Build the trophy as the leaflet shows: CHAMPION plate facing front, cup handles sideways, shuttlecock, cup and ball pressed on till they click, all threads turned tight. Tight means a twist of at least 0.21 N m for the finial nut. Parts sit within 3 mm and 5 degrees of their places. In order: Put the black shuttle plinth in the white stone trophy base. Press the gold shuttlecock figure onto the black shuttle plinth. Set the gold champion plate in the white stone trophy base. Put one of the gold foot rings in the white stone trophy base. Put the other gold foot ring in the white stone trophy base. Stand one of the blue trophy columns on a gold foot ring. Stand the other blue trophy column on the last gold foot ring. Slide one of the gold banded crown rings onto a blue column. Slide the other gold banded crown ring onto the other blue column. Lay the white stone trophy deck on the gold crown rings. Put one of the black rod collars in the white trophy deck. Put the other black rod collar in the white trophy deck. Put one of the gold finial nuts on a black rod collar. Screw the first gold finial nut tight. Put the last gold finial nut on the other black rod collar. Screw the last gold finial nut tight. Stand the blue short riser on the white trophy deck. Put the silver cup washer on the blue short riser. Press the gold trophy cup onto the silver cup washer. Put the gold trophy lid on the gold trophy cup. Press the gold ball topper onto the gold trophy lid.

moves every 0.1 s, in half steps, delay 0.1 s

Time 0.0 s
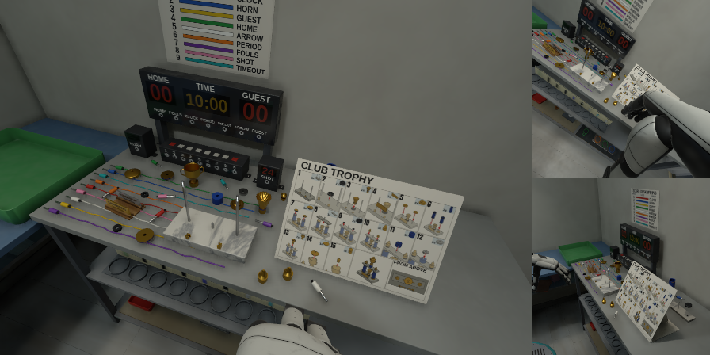C538 R507592262500600501527499596136t521485675i530648677m506649678r482650673l460647646e402541211

hold
R500496500
R500488500e500488500
R498476501e500474500
R498464501e498464501
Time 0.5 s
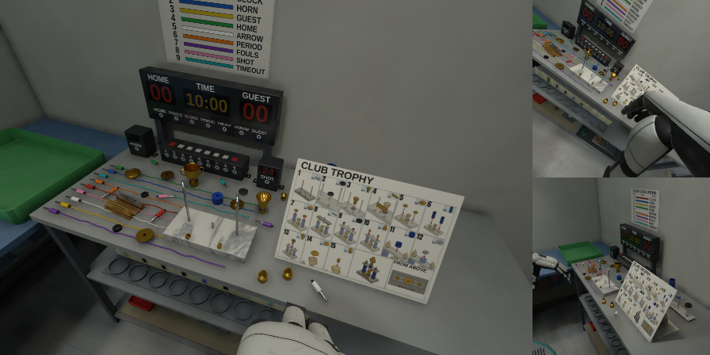C538 R507590262500600501527499596136t521485675i530648677m506649678r482650673l460647646e402540211

R498456501e500460500
R500448500e500458500
R499450498e502458499
R499454498e500460500
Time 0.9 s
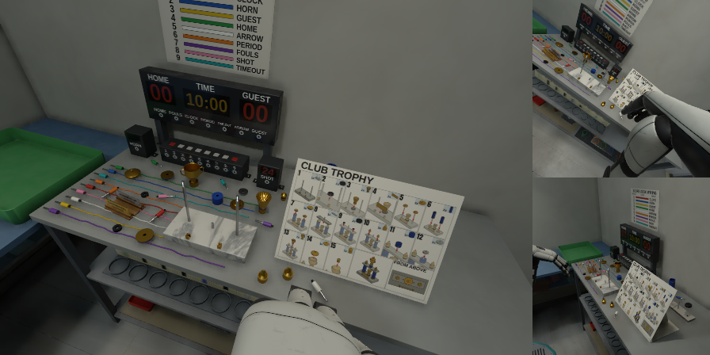C538 R507580262500600501527499596136t521485675i530648677m506649678r482650673l460647646e402531211

R500460500e500460500
R498462501e500460500
R498460501e500460500
R498460501e500460500
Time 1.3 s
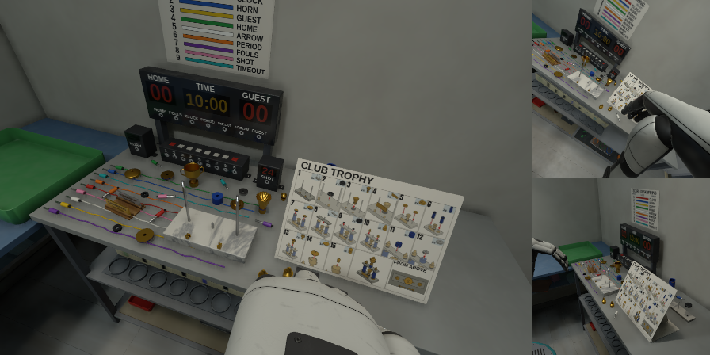C538 R507571262500600501527499596136t521485675i530648677m506649678r482650673l460647646e402522211

R500460500e500460500
R500458500e500460500
R499460498e500460500
R497460499e500460500
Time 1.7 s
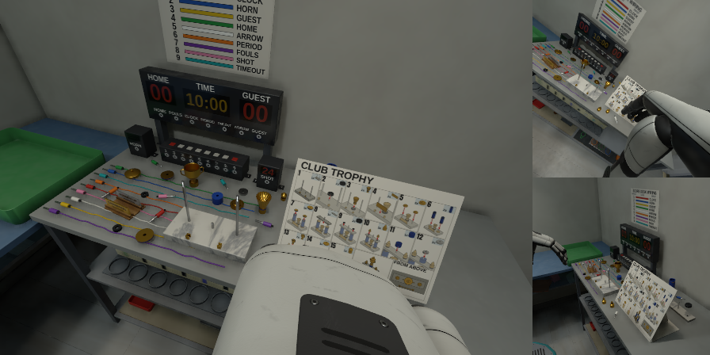C538 R507562262500600501527499596136t521485675i530648677m506649678r482650673l460647646e403514211

R498460501e500460500
R498460501e500460500
R500462500e500460500
R500458500e500458500
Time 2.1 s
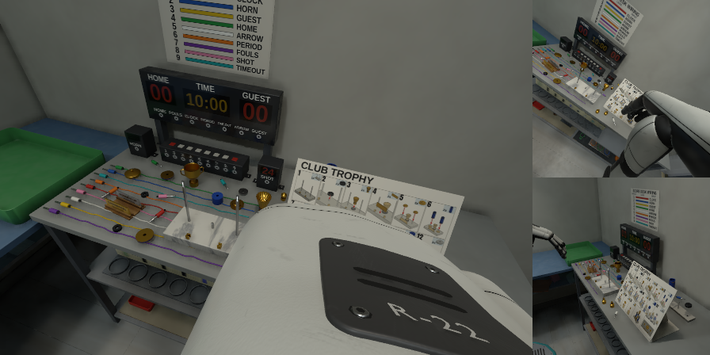C538 R507553262500600501527499596136t521485675i530648677m506649678r482650673l460647646e402505211

R500460500e500458500
R497468499e497458499
R497480499e497470499
hold
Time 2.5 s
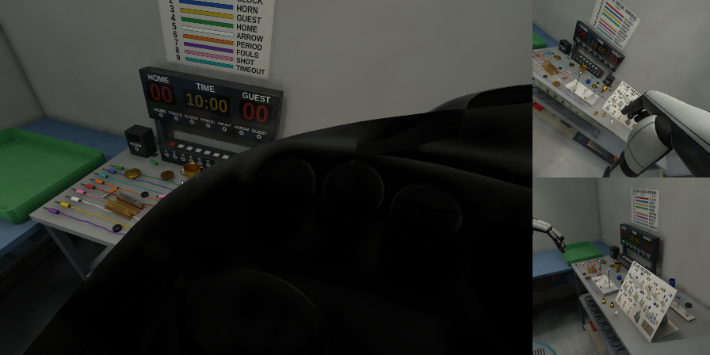C538 R507546262500600501527500596136t521485675i530648677m506649678r482650673l460647646e402496211

hold
hold
hold
hold
hold
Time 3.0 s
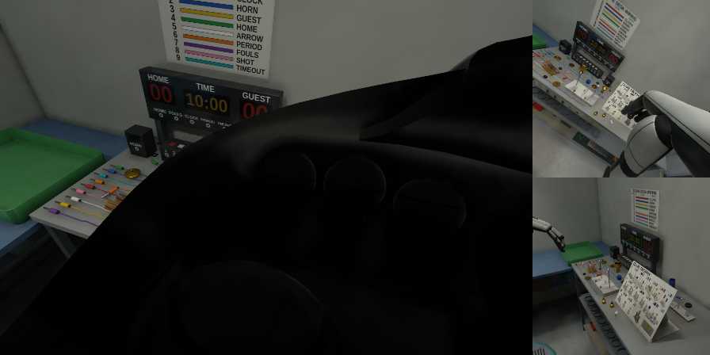C538 R507546262500600501527499596136t521485675i530648677m506649678r482650673l460647646e402494211

B503497500
B508490500
B514483500
B520477500
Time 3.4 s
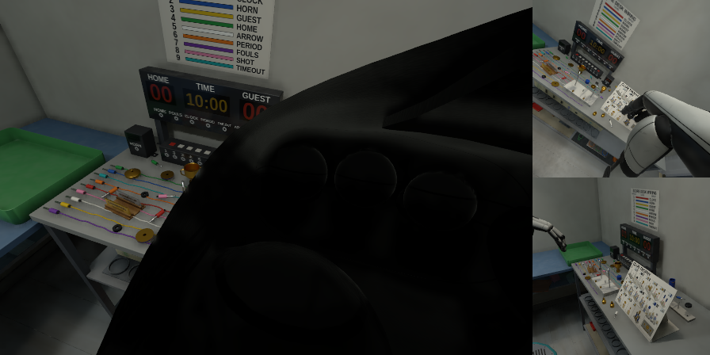C538 R509545264500600501527499596136t521484675i530648677m506649678r482650673l460647646e404494212

B525472500
B530465500
B533460499
B537456499
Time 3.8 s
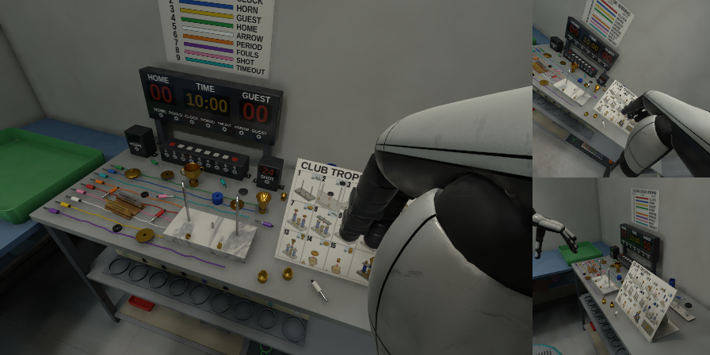C538 R526545271500600501527499596136t521484675i530648677m506649678r482650673l460647646e419494219

B540453500
B542451500
B544448500
B545447500
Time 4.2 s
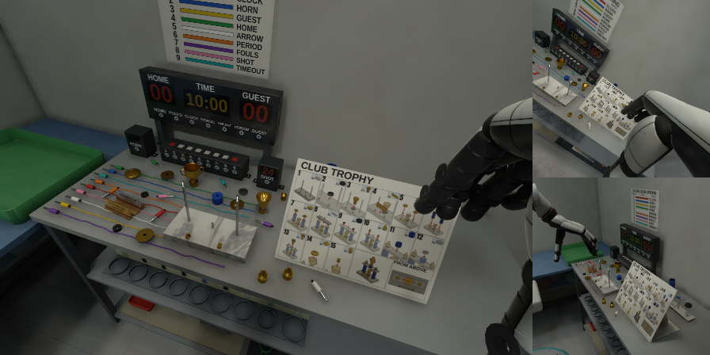C538 R551545283500600501527499596136t521484675i530648677m506649678r482650673l460647646e443494230

B544448499
B544448499
B543449500
B541452500
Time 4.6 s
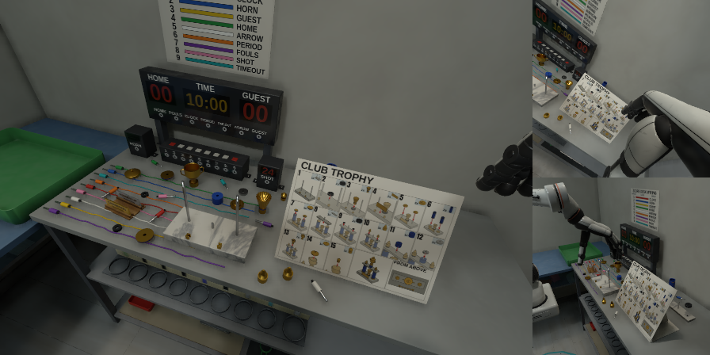C538 R579546295500600501527499596136t521484675i530648677m506649678r482650673l460647646e471494243

B537456500
B533461500
B529466500
B525471499
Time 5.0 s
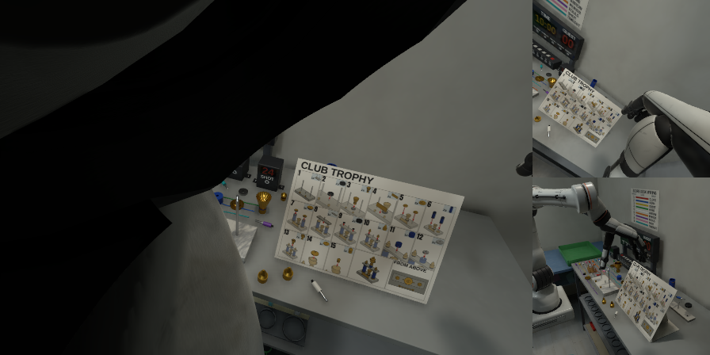C538 R602546305500600500527500596136t521484675i530648677m506649678r482650673l460647646e495494253

B520477499
B514484500
B509490500
hold
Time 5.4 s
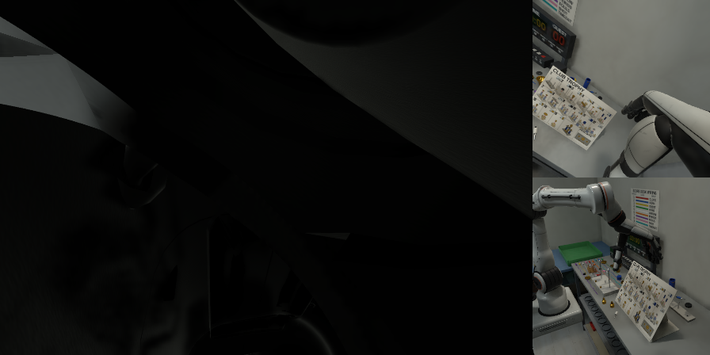C538 R613546311500600500527500596136t521484675i530648677m506649678r482650673l460647646e507494259

hold
hold
Ri499500500m500497500
Ri497500500m500473498r500485502l500497502
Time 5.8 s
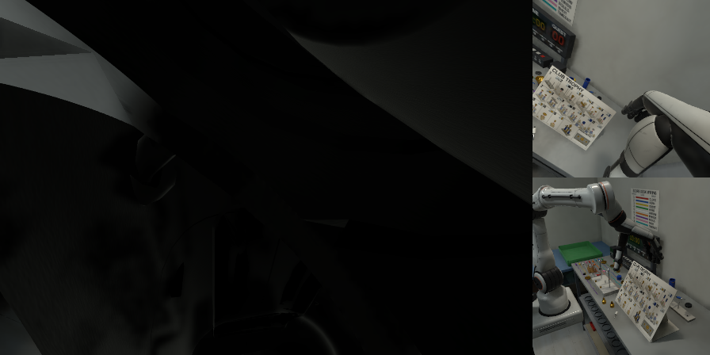C538 R613545311500600501527499596136t521484675i530648677m506649678r482650673l460647646e508494260

Ri494500500m501437479r501441491l502469509
Ri493500499m502423446r502416458l509424494
Rm503444439r503428424l511413455
Rm502476456r501467433l506445432
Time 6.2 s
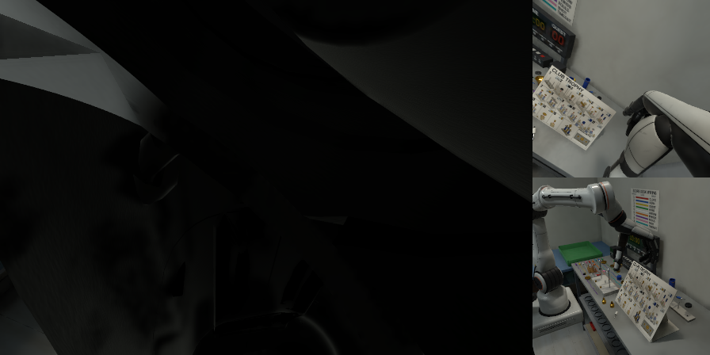C538 R613546311500600501527500596104t521484675i523646677m507574641r484574648l466590650e508494260

Rm501495483r501493469l502484451
Rm500498491r501500496l499502478
Ri499501500m500500493r501500496l501501494
R499500518500502500500t500506501i500496500l501501495
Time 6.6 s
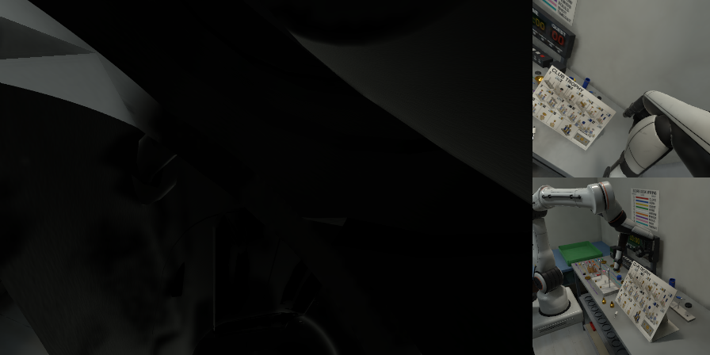C538 R613545311500600501527499596097t521484675i522643678m508562609r486556599l469555588e508494260

R499500546500506500500t500511501i500490500
R500500574499510498500t500513501i500488500
R500502591500512496500t500513500i500489500
R499504604500514494500t500513500i500488500
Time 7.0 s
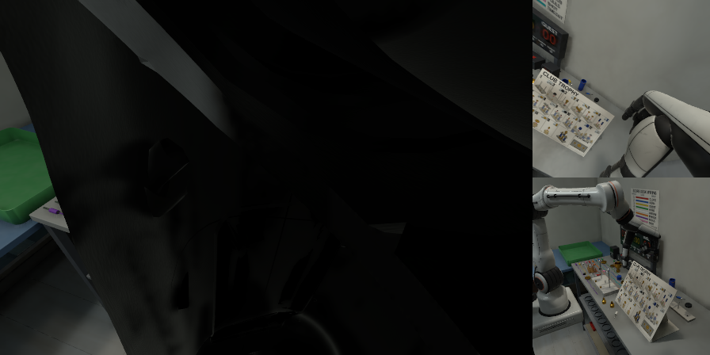C538 R613546322500600500533500595079t522497677i522632678m509562605r486557594l470556584e509494260

R499508608500516494500t500513500i500488500
R500510610502516495500t500513500i500489500
R500514610504516494500t500512500i500488495
R500520610504516494500t500510499i500488489
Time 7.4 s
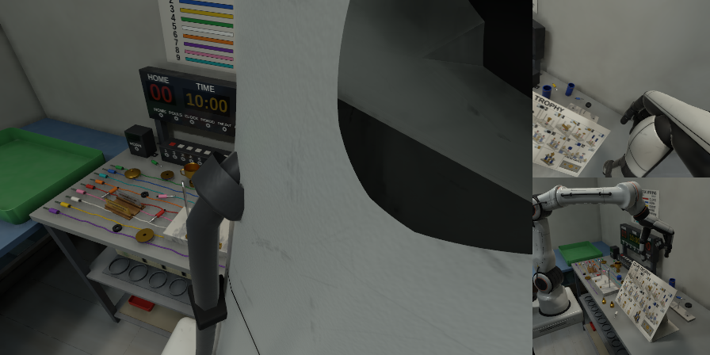C538 R614548346502600498544501590056t522513677i522617678m509562605r486557594l470556584e513494263

R499522608501516493500t500509494i501488482
R499528608501516493500t500510486i500496491
R498532607504514494500t501509484i501497491
R500540606502514495500t500503492i501498495
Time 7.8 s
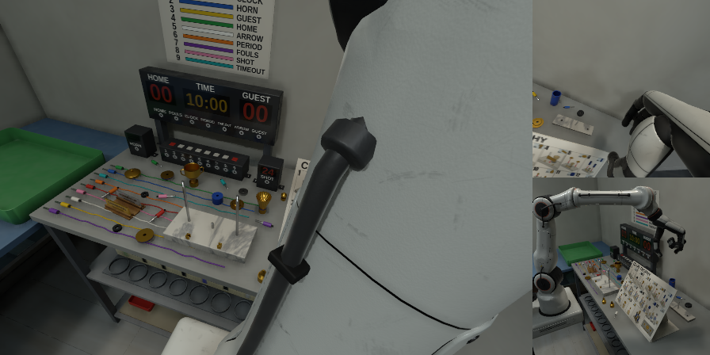C538 R614554369504600497554500584035t522527667i522604662m509562605r486557594l470556584e520496270

R500546601502516495500t501504491i501498497
R500554600501516493500t501508492i499505518m500500498r500501499l500500499
R499558593501516493500t500502496i498506514m501500500r500501500l500499500
R501564586502514495500i500499497m500500501
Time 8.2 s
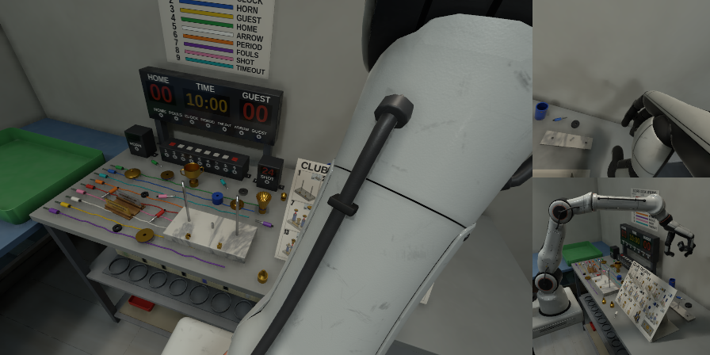C538 R615565392506600495564500577029t523534655i522606670m509562604r486557593l470556584e528500284

R500570580502514495500t500505503i502485485m500500499r500500498l501500499
R500578574500516496500t501518499i504476484m500499495r500500496l501501496
R498584568500516496500t503527493i505474487r500500496
R500592563500514494500t502518489i503485488m500500495r500500496l501501496
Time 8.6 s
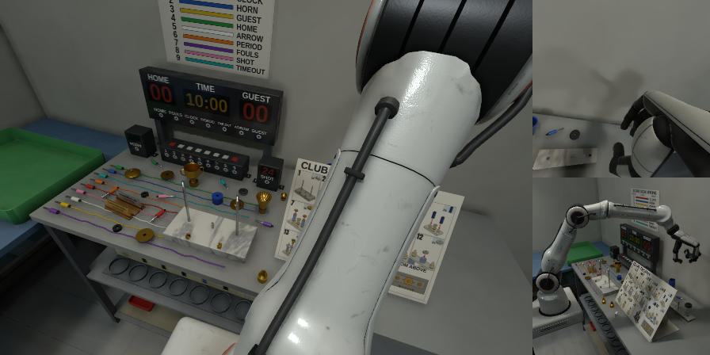C538 R615581409507599493573500569010t523544656i525588657m509561602r486557591l470556582e534507299

R500594554500514494500t500483500i497518502m500500503r500500503l500500503
R499600546500516496500m500500503r500500503l500499504
R499600539500516496500m500500503
R500604532500516494500m500501503r500500502
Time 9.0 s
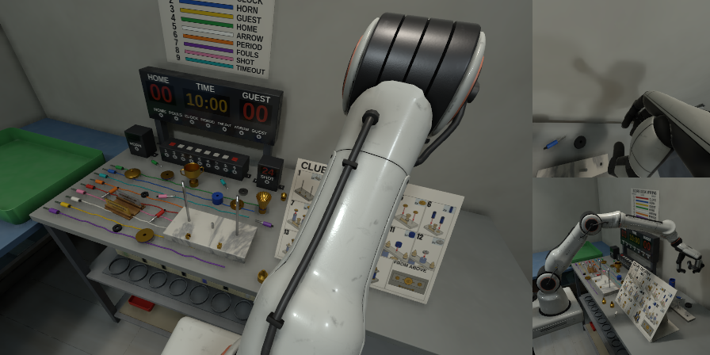C538 R615603421509599490580499560023t524535654i524599656m509561603r486557592l470555583e537518312

R500608526500516496500
R501608519500514496500
R502606514498514496500
R499598509498514496500
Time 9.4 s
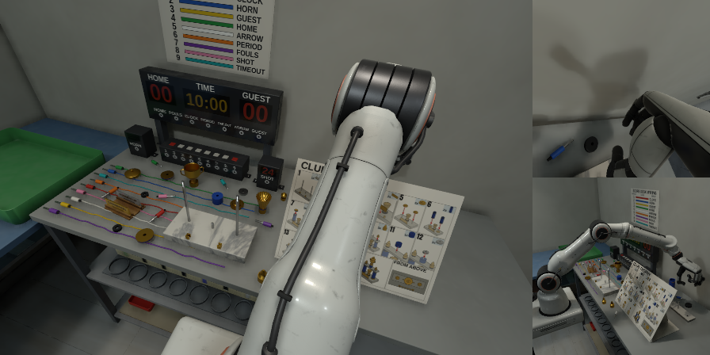C538 R615626427509599488587498550028t524532655i523601656m509562605r486557594l470555584e540530323

R500586504498512496500
R500568500500508496500
R499554498501506497500
R499532498
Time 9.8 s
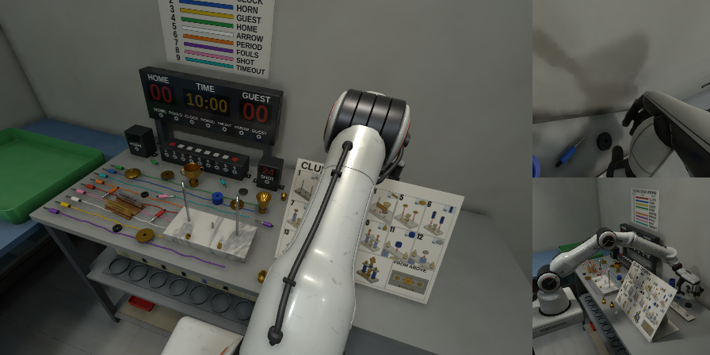C538 R616644428510598486590497543029t524532655i523601656m509562605r486557594l470555584e541541331

hold
R499500498
hold
hold
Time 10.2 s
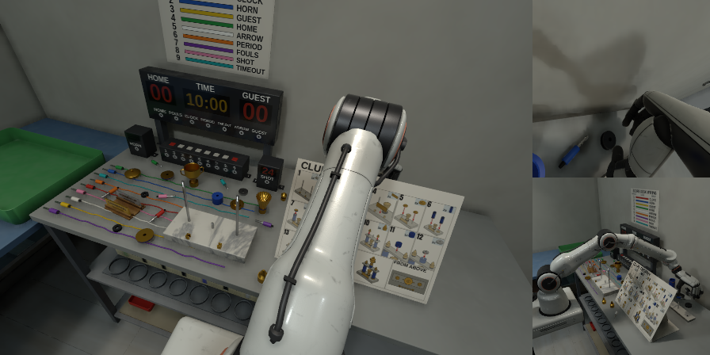C538 R616647428510598486591496542029t524532655i523601656m509562605r486557594l470555584e541543332

R501512497500506500500
R505532496500514500500
R506548498500516500500
R504554498500514500500
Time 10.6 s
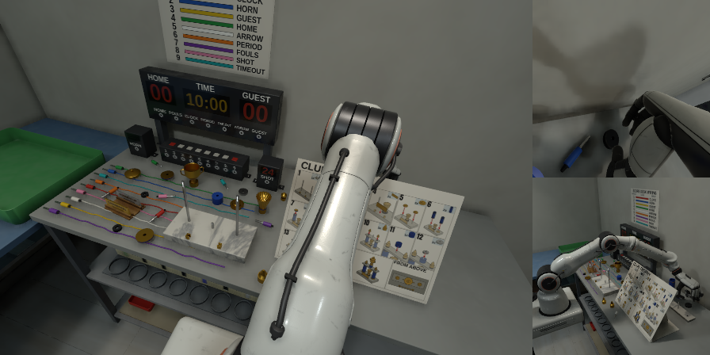C538 R616652428509598485593497536029t524532655i523601656m509562605r486557594l470555584e542546333

R501548497500508500500
R499534498
R499518498
R498510496
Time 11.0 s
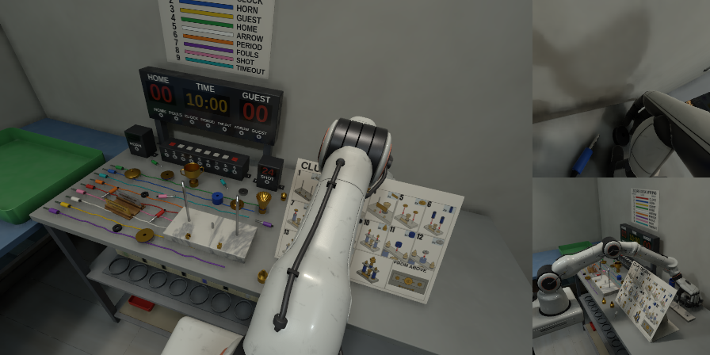C538 R617661428508599485595497531028t523532654i523601656m509562605r486557594l470555584e543554337

hold
R500510496t500499501
Rt501502501
R500508496t501507501i500495500
R498504496
hold
